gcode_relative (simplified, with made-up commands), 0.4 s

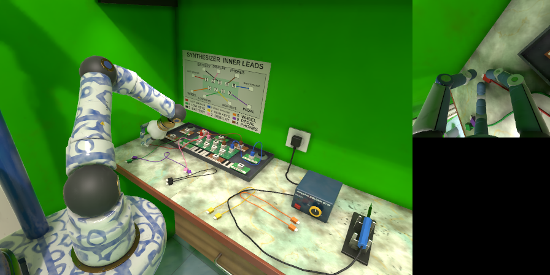R 408 417 910, -23 70 -68, 22 -64 -74, 21, tips 0 -18 146, 16 10 147, -16 9 146. Base. Camera -34 -445 1427, 61 63 -47, 73 -68 3

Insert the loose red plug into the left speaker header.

G91 G1 X-0.4 Y-0.3 Z-3.2 A-1.9 B-0.3 C11.4 S20.3
